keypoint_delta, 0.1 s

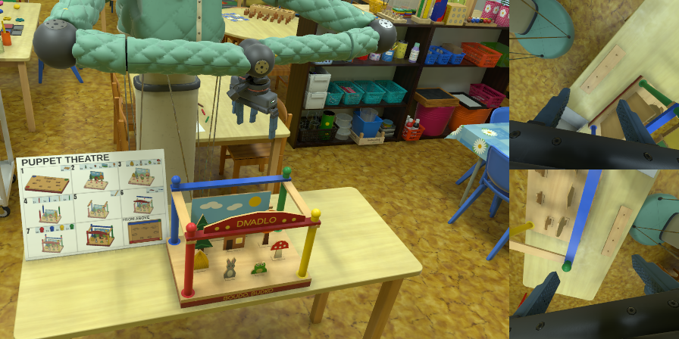R 71 606 1212, 8 99 9, -78 0 63, 110. L 38 653 1392, 0 100 0, 72 0 -69, 71. Camera 1006, 6 53 85, 99 -11 0

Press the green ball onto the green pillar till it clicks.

R494499500499500501499499501 L521468521520500479478499520
